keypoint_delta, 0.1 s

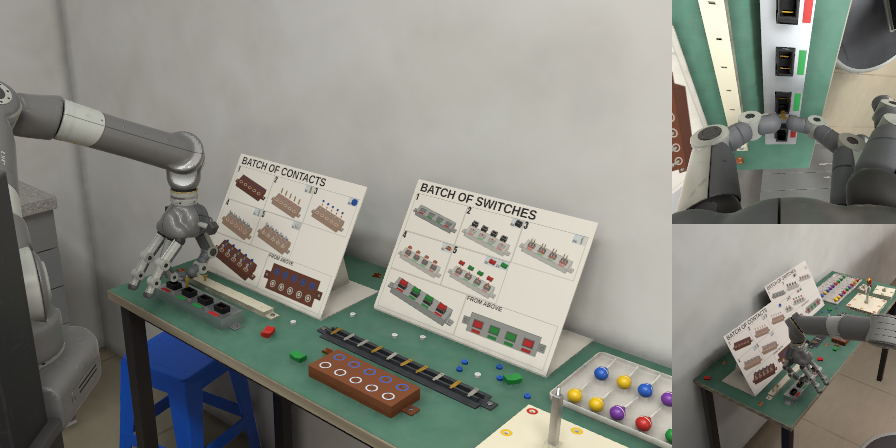R -340 696 1545, -5 100 -5, -69 -7 -72, 6, tips 0 -16 158, 30 115 164, 0 13 160, -30 114 165. Base. Camera 760, 0 35 94, 100 1 0

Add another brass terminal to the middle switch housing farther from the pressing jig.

R500504500497500497503500503t500501499i500500500m500498499r500500500 B500500500
